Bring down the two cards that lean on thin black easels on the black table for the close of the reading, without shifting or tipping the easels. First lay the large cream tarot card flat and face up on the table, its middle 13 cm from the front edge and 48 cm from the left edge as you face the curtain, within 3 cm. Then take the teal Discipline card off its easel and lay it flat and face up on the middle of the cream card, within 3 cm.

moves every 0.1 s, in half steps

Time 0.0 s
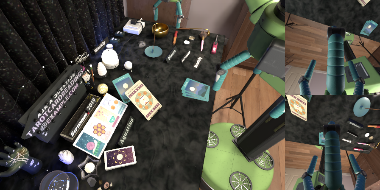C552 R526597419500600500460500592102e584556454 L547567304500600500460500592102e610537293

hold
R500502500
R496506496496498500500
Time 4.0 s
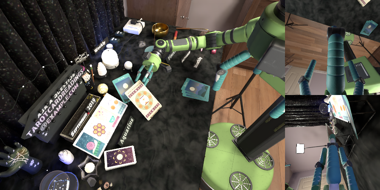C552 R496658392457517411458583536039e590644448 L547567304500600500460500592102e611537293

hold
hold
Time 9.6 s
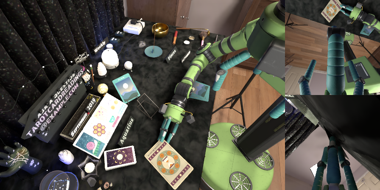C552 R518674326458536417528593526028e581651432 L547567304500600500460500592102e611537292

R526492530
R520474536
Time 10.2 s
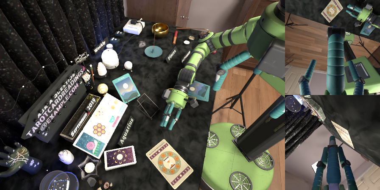C552 R520662340457536417526593527033e583644444 L547567304500600500460500592102e611537292

R463442606506502520508
R453454618508504526500
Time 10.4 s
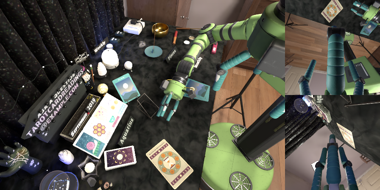C552 R517658349454535418520594528038e583636451 L547567304500600500460500592102e611537292

R447458623510504528500
R445462623510506530500
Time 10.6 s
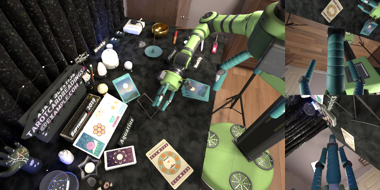C552 R513654359450533420513594531038e583624458 L547567304500600500460500592102e611537292

R445464625510506532500
R445470625510506532500
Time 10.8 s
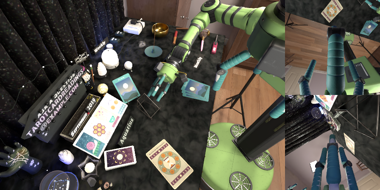C552 R508652370446530422505594533038e582611462 L547567304500600500460500592102e611537292

R445476625512504532500
R447490621512504532500
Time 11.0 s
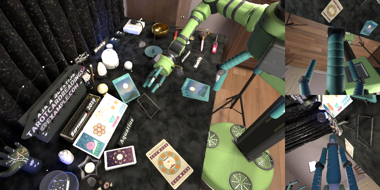C552 R503650380442528424496593536038e582600464 L547567304500600500460500592102e611537292

R449504619512506532500
R449516617512506534500
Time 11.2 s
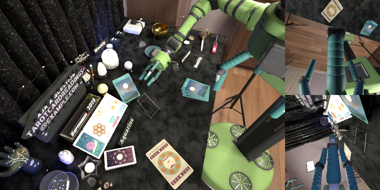C552 R499650390438525425488591540038e582596465 L547567304500600500460500592102e611537292

R449520615512506534500
R451520613512506534500
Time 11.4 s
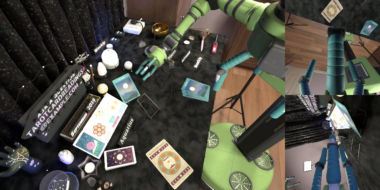C552 R495652400435521427480588543038e582596465 L547567304500600500460500592102e611537292

R455522608512506532500
R463518588508506526500
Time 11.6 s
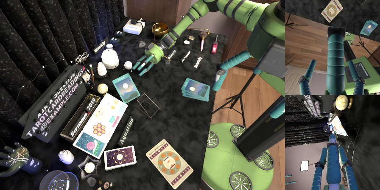C552 R491653409432517429472584546038e582598465 L547567304500600500460500592102e611537292

R473512564506504518500
R484506536504502510500
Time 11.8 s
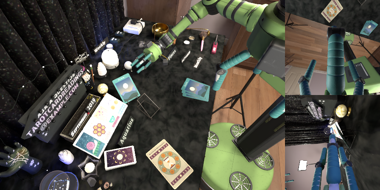C552 R490654413431515429469583547038e582602465 L547567304500600500460500592102e611537292

hold
hold
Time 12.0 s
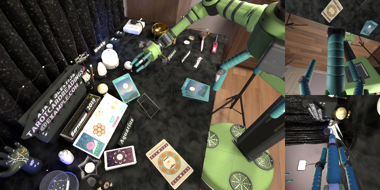C552 R489655415430514430468581548038e582603464 L547567304500600500460500592102e611537292

hold
hold
R496510496
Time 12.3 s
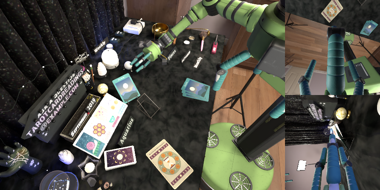C552 R489654415430514430468581548038e582603464 L547567304500600500460500592102e611537292

R492520492
R486534486498500500500
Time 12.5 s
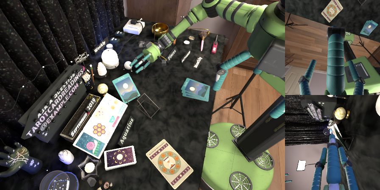C552 R488656415430514430468581548038e582605464 L547567304500600500460500592102e611537292

R478540482
R474536476
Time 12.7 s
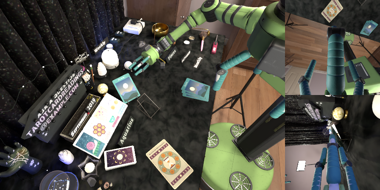C552 R486660413430514429468582548038e582610463 L547567304500600500460500592102e611537292

R470526472
R468516468
